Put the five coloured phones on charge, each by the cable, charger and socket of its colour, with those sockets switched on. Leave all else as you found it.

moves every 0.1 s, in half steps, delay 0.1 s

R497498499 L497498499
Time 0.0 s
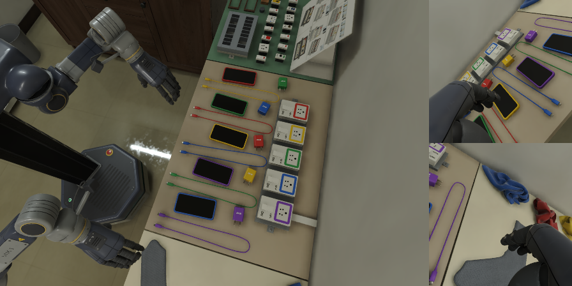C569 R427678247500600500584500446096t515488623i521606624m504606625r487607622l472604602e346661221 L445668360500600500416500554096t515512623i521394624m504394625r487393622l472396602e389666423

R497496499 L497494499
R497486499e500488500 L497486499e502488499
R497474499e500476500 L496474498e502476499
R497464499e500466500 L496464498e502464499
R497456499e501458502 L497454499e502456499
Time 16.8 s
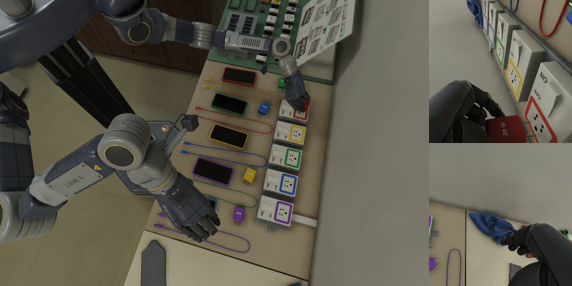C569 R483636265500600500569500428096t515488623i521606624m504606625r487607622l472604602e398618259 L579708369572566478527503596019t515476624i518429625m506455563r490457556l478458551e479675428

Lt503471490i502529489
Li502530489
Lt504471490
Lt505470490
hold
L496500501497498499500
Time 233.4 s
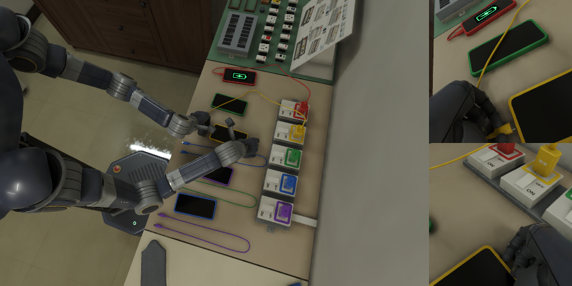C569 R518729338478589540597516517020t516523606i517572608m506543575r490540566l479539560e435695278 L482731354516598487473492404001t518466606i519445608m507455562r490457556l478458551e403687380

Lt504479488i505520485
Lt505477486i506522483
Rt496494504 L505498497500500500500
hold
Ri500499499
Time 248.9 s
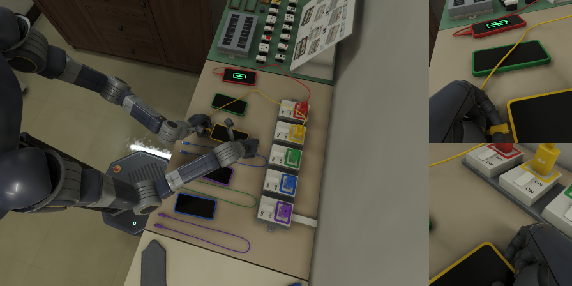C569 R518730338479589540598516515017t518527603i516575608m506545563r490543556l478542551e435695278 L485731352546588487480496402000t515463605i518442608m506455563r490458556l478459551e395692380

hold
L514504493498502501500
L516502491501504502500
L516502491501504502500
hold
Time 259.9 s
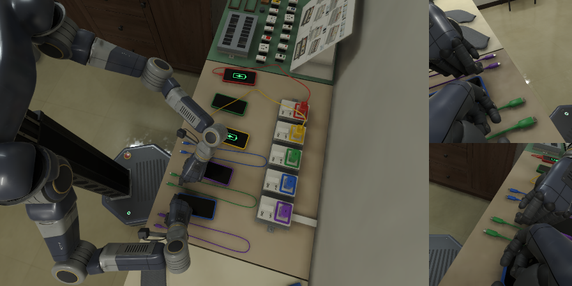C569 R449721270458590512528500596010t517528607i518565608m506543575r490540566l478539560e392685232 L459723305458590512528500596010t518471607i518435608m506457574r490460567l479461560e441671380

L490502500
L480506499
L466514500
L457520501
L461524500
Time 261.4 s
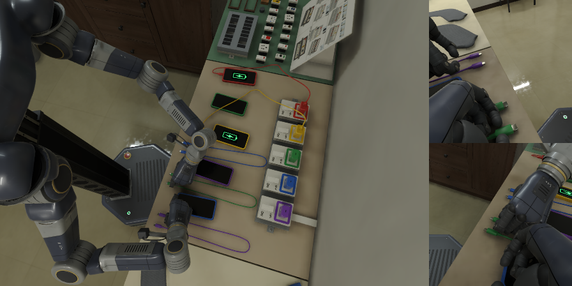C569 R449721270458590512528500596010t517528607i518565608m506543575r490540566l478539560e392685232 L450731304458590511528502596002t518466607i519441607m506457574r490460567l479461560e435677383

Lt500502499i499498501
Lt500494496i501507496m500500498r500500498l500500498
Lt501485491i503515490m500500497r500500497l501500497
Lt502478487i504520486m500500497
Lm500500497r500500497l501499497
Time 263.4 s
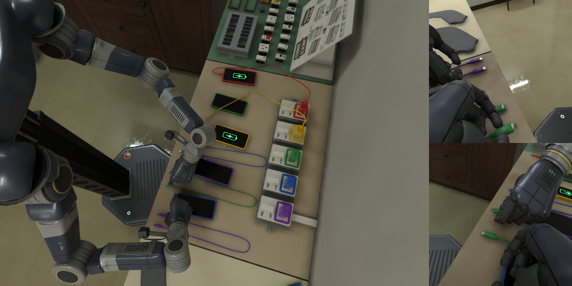C569 R450721271458590512528500596010t517528607i518565608m506543575r490540566l478539560e392685232 L450724305458590512528500596002t518465606i519443608m506455562r490458556l478458550e436676385

R511506551 L514472556
R514508563 L519482570
R517508566 L518486575t504489494i495508495
R514506556 L514490563
R509504538 L510494542t505487492i497504500
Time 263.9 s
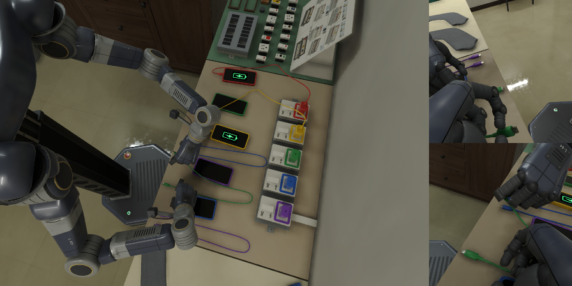C569 R454723286458590512527501596010t517528607i518565608m506543575r490540566l478539560e397688235 L455718322458590512528500596000t516466608i522449601m506454562r490457555l478457550e435676396

R502502520 L504496524t502489492i499500504r500500501l500501501
Lt501487492i499502505
Lm500501501
Ll501500500
L498500501t502486491i500502504
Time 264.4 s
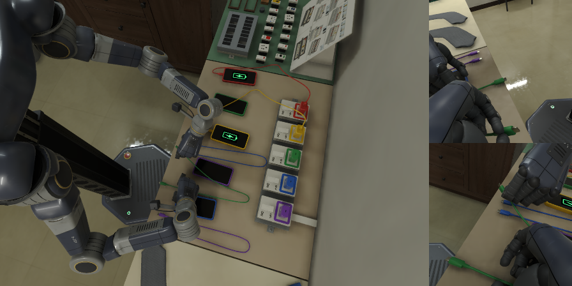C569 R455723290458590512528500596010t517528607i518565608m506543575r490540566l478539560e399689237 L456717326458590512528500596000t517465609i521454600m506455562r490457556l478458551e434676399

hold
hold
Lt502482490i500503503m500500501l500500501
Lt501490495i499495507r500501501
Lt501493496i499493507m500501504r500502504l501502504
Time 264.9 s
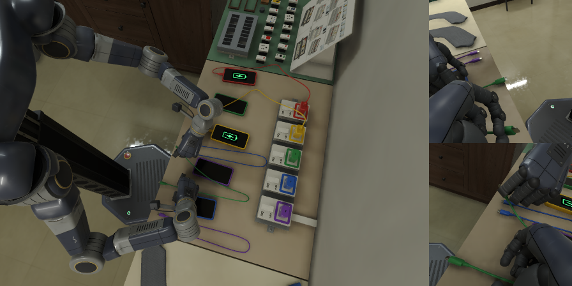C569 R455723290458590512528500596010t517528607i518565608m506543575r490540566l478539560e399689237 L456717326458590512528500596000t516464610i521456600m506455563r490457556l478458551e434676399

Lt501493496i498493507r500501503l501501503
Lt501491495i499497505m500501505r500501504l501502504
Lt503480487i502510495m500500502r500500501l500500501
Lt503483489m500499499r500500499l500500499
Lt502486491i502511494m500499498
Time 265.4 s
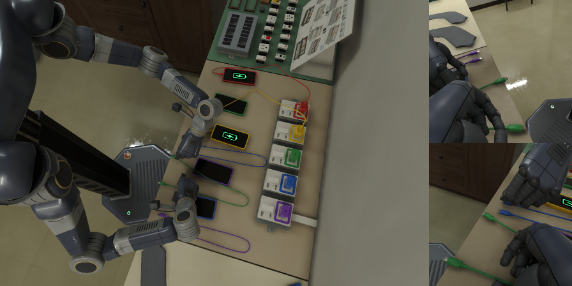C569 R455723290458590512528500596010t517528607i518565608m506543575r490540566l478539560e399689237 L456717326458590512528500596000t517458607i519449608m506456568r490458560l478460555e434676399

Li502511493
Lt502488492i502510493m500500499
Lt501493495i501506496m500500497r500499497l500499498
Lt501496497i500502498
Lt500499498i500500499m500499498
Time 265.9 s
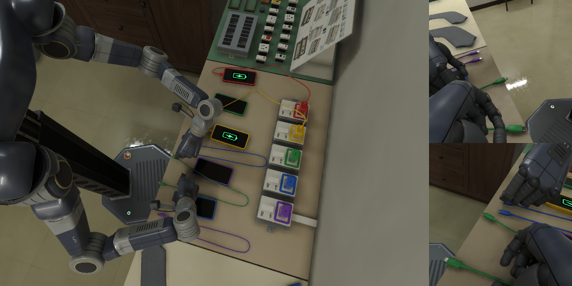C569 R455723290458590512528500596010t517528607i518565608m506543575r490540566l478539560e399689237 L456717326458590512528500596000t517458607i520449608m506456565r490458558l478459553e434676399

Lt501498498m500500501r500500501l501500501
R502494499 L498500497500498500500m500500503r500501502
R508488497 L496504491500494500500m500501503r500501503l501501502
R505490497 L494504492m500501503l500501502
L496500498
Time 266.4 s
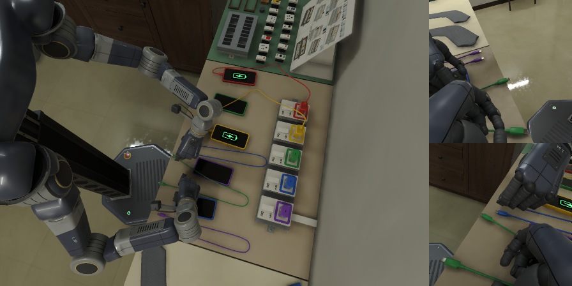C569 R456722289458590512528500596010t517528607i518565608m506543575r490540566l478539560e401688236 L455718325458590511526500597000t517459607i520448607m506456566r490458559l479459553e434676398

Lm500500501r500500501
hold
R498498501
R501496502 L497500499500498500500t500498498
R513482494 L493506483500490500500
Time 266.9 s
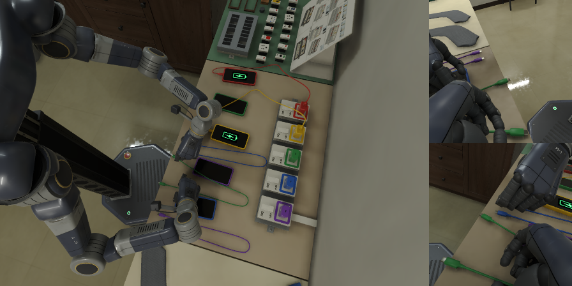C569 R456721289458590512528500596010t517528607i518565608m506543575r490540566l478539560e401688236 L455718324458590511525500597000t517459607i520448607m506456568r490458560l478460554e434677398

R530462484 L487514460500482500500
R537446477 L481520445500474500500t501498498
R539438473 L478524437499470498500
R531434471 L479524442499472498500
R517430469e530464470 L484524453500476500500
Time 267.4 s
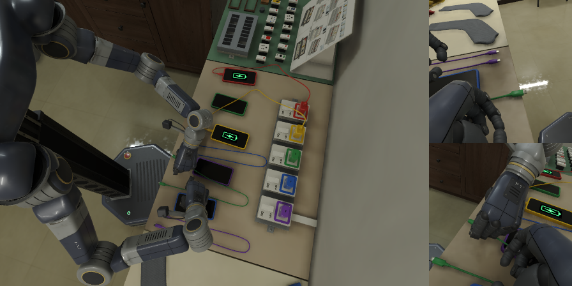C569 R465709283458590512528500596010t517528607i518565608m506543575r490540566l478539560e410683231 L451723311456590502504500600000t517460606i520448607m506456568r490458560l478460554e430681396

R500430466e513456459 L487524467500482500500
R488430465e499444450 L491524484499490498500
R471444472e481448452 L495520493
R456466482e465466463 L497518499
R444486493e450478474 L497514502
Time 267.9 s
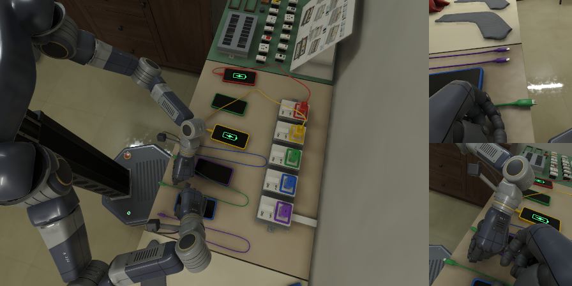C569 R463692274458590512528500596010t517528607i518565608m506543575r490540566l478539560e412670219 L450730304456590497493500600000t517460606i520448607m506456568r490458560l478460554e426685393

R437502500e443496488 L499508503
R446510503e451510500 Lt500500499i500498500m500500501r500500501l501500501
R465508505e469510504 L498500501t500507500i499492501m500500504r500501503l501501502
R482504503 Lt500513500i499486501m500500506r500502504l501502503
Lt500513502i498487501
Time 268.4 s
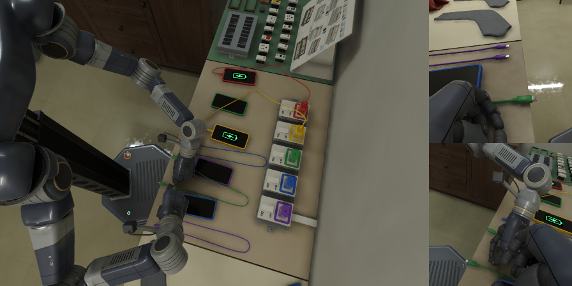C569 R450692274458590512528500596010t517528607i518565608m506543575r490540566l478539560e399669217 L450731304457590497493500600000t517463606i519443607m506456570r490459562l479461556e425685393

Lt500508501i499493500m500500503r500500502l500500502
Li499498500r500500502
R497498502 L497496502t500502500
L497490502t500501500l500500501
L498476501i500501500l500500501
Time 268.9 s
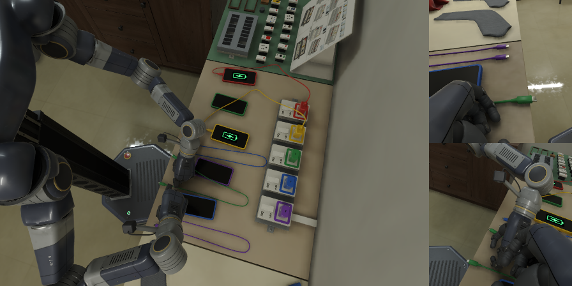C569 R450693274458590512528500596010t517528607i518565608m506543575r490540566l478539560e398669217 L449730304457590497493500600013t517473606i518433608m506456574r491460566l479461559e426685393

L501462502t500499500
L507462503500508500500t500498500
L516468501500520500500i500501500
L527482501500532500500t500499500
L538496503500540500500
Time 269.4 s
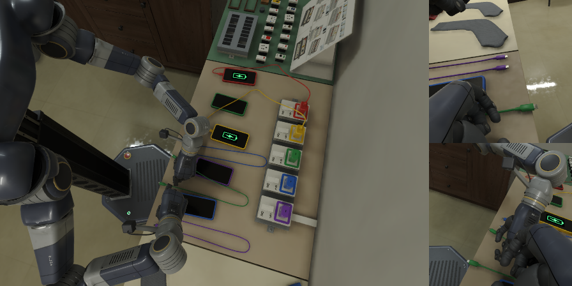C569 R449693274458590512528500596010t517528607i518565608m506543575r490540566l478539560e398669217 L452723305457590502504500600011t518471606i518435608m506456574r491460566l479461559e430682392

L534502500500536500500
R498498501 L522502500500526500500
L509500503500514500500
hold
hold
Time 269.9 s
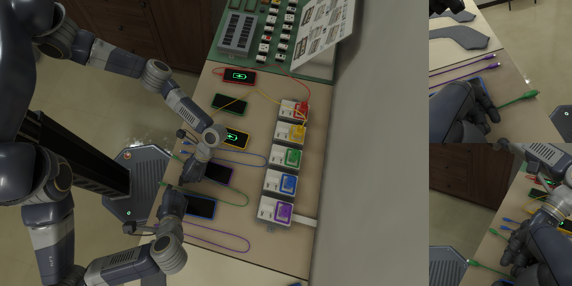C569 R450693274458590512528500596010t517528607i518565608m506543575r490540566l478539560e398669217 L459723305458590513528500596011t518471606i518435608m506456574r491460566l479461559e440672380

hold
hold
L497490507499504498500e506492505
L496480515498510497500
L496476532497520492500
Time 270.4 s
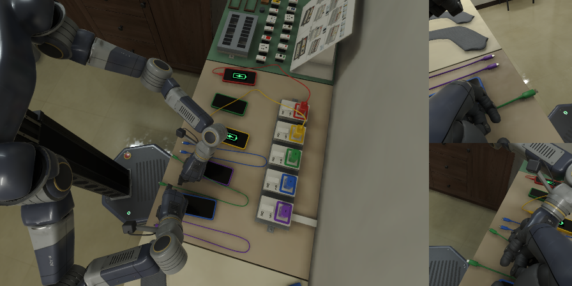C569 R450693274458590512528500596010t517528607i518565608m506543575r490540566l478539560e398669217 L459722306459590513530500595011t518471606i518435608m506456574r491460566l479461559e440671380

L491478547496530491500
L492490555494532492500
L493506553494530492500
L493516539497522492500
L496516522499514496500
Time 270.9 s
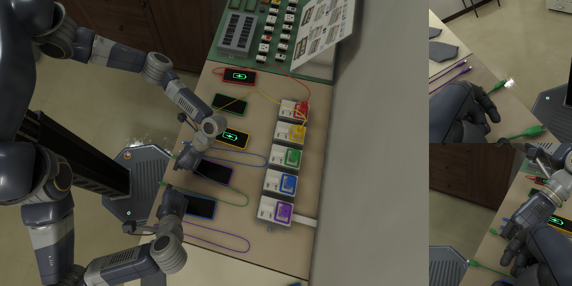C569 R450692274458590512528500596010t517528607i518565608m506543575r490540566l478539560e398669217 L458720319471594518554501584011t518471606i518435608m506457574r491460566l479461559e441671387

L497510509499508498500
hold
hold
hold
L492502503
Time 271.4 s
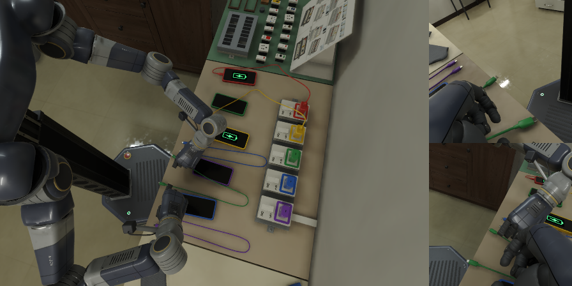C569 R450693274458590512528500596010t517528607i518565608m506543575r490540566l478539560e398669217 L458722320473594519558500582011t518471606i518435608m506456574r491460566l479461559e440671387

L482508505
L470518509
L464524511501500502500e484518519
L468526510
L477524506
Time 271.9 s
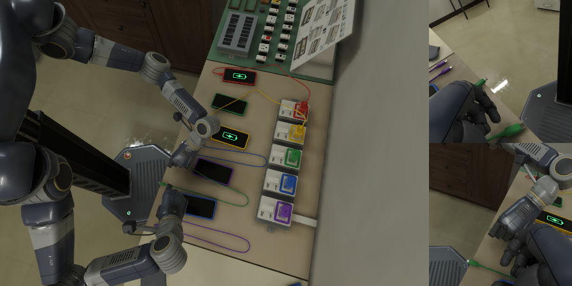C569 R450693274458590512528500596010t517528607i518565608m506543575r490540566l478539560e398669217 L452726322472594519558500582011t518471606i518435608m506456574r491460566l479461559e437675391

L488522504
L495520503
L497514502
L497512502
Lt498496501i500505500
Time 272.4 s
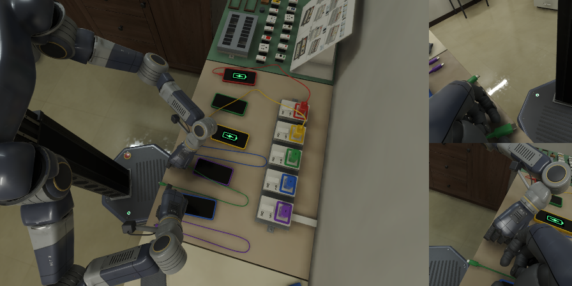C569 R449692274458590512528500596010t517528607i518565608m506543575r490540566l478539560e398669217 L450731323473594520558500582010t520471606i518435608m506456574r491460566l479461559e435677391

L499510503
Li500505500
Lt497498500i501505500
Lt497498500i501505500
Li501505500
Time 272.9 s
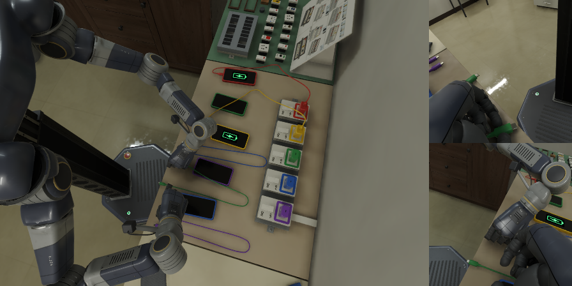C569 R450693274458590512528500596010t517528607i518565608m506543575r490540566l478539560e398669217 L450731323473594520558499582002t521467606i519442608m506456574r491460566l479461559e435677391

Lt497498499i500504498
Lt498488494i502511492m500500497r500499498l500499498
Lt500480488i504518486r500500497l501500497
Lt500477485i505520484m500500497
Lt500476485i505522484m500500497r500500497l501499497
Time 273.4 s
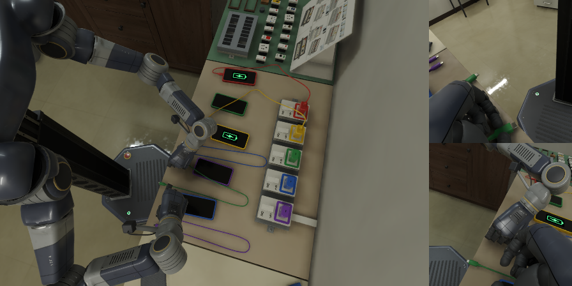C569 R450692274458590512528500596010t517528607i518565608m506543575r490540566l478539560e398669217 L450731323473594520558499582001t521466606i519444608m507456572r491460564l479461557e435677391

Lm500500497r500500497l500500498
Lt500476484m500500497l500500498
Li505522483m500500497r499500497l500500498
hold
Lm500500497r500499497l500499498
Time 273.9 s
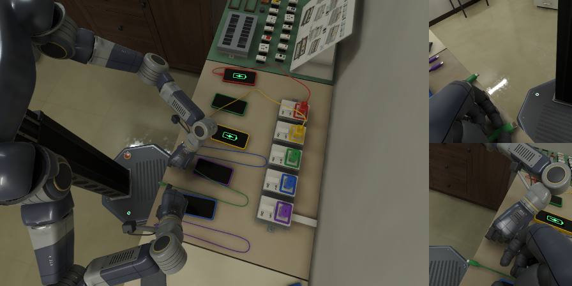C569 R450692274458590512528500596010t517528607i518565608m506543575r490540566l478539560e398669217 L450731323473594520558500582001t521466606i519444608m507456567r490460560l479460554e435677391

R498506504
R497516509 L497502502m500500497r500499498l500499498
R495534521 L497496502
R493554532499498498500 L496490501
R491568540 L497478499500500500500t500477485i505521484m500499499r500499499l500499499
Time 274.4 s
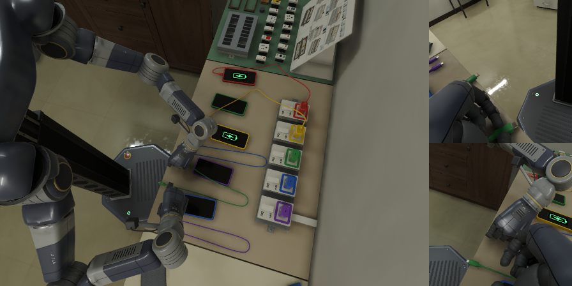C569 R449698277458590512528500596010t517528607i518565608m506543575r490540566l478539560e397672218 L450731323472594520558500582001t521465606i519443608m507456563r490459557l478459551e435677391

R491574543502498499500e491528526 L498466501t499481488i504518487m500499498
R491574543 L502456506t498486492i503514491r500499498l500499499
R491572540499498498500 L507450514t498488493i503512493m500499499r499499499
R492560535 L511456519r499498499
R495540525 L511470519
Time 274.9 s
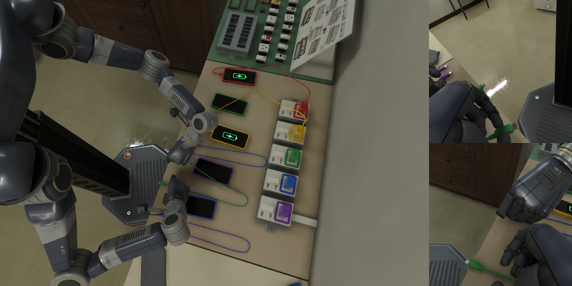C569 R447719288458590511525500597010t517528607i518565608m506543575r490540566l478539560e395680226 L451720324473594520558500582002t520466607i518443609m507455562r490458555l478458550e436675393

R497520514 L507484514
R496506505
hold
hold
hold
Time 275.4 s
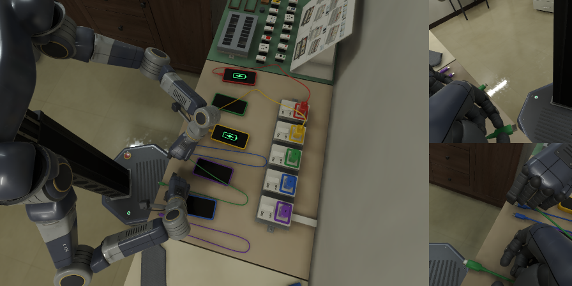C569 R447723290458590511525500597010t517528607i518565608m506543575r490540566l478539560e395682228 L453717327472594520558500582002t519466606i518443609m507455562r490457555l478458550e437674395

R493502505
R487504509
R479508515
R470514521501500497500e483492493 L497498502
R467518523e486482480
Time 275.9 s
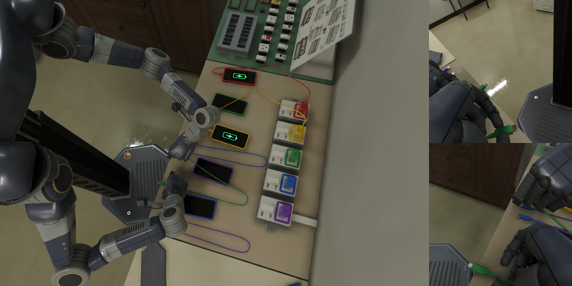C569 R444725293458590511525500597010t517528607i518565608m506543575r490540566l478539560e392683229 L453717327472594520558500582002t519466606i518443609m507455562r490457555l478458550e437674395

R469518519e492480479
R477518513e499484484
R488518508500502500500e502488489
R495518503e506490491
R497514502e509490492
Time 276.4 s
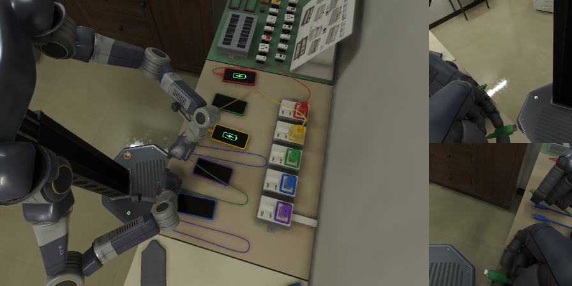C569 R438730296459591511526500597010t517528607i518565608m506543575r490540566l478539560e390678224 L453717327472594520558500582002t519466606i518443609m507455562r490457555l478458550e437674395

R498510501e510490490
R498506501e510492490
Re507496495
Rt499505500i500495500
Lt501488494m500500501r500500501l500500501
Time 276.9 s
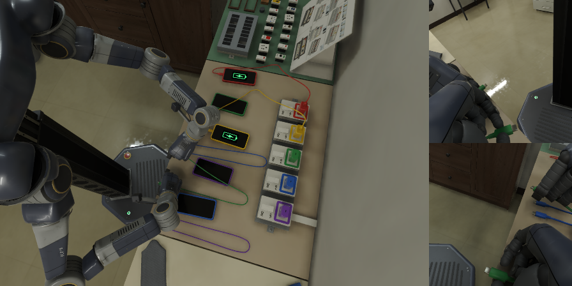C569 R438732296459591511526500597009t518529606i518564607m506543575r490540566l478539560e393675222 L453717327472594520558500582002t519466606i518443609m507455562r490457555l478458550e437674395

R497506499
Ri500496501
Ri500496501
Rt499502501i500496501
Rt500502499i501497499m500500499l500500499
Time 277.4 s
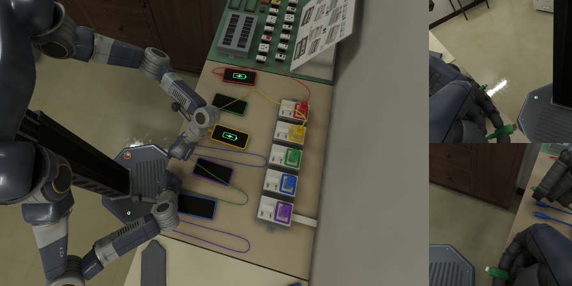C569 R438732297459591512526499596002t518533606i518558608m506543575r490540566l478539560e392675222 L453717327472594520558500582002t520466607i518443609m507455563r490457556l478458551e437674395

Rt501511494i502489493m500500497r500500497l501500497
Rt502520488i504482487
Rt503522487i505480486m500500497r500500497
Rt503523486i505479485m500500497r500500497l501500497
Ri505478485m500500497r500500497
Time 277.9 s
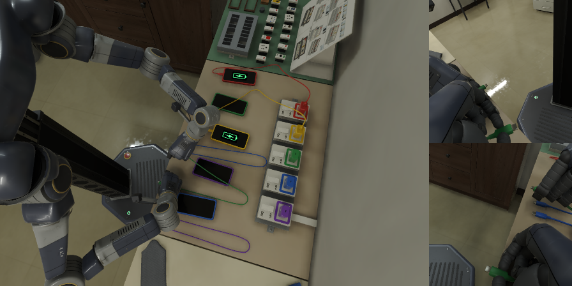C569 R438732297459591512526499597001t519534606i519557607m506543571r490540563l479539557e392675222 L453717327472594520558500582002t520466607i518443609m507455563r490457556l478458551e437674395

Rt502523485m500500497r500500497
Rm500500497r500500497l500500498
hold
Rm500500497r500501497l500500498
R497504499
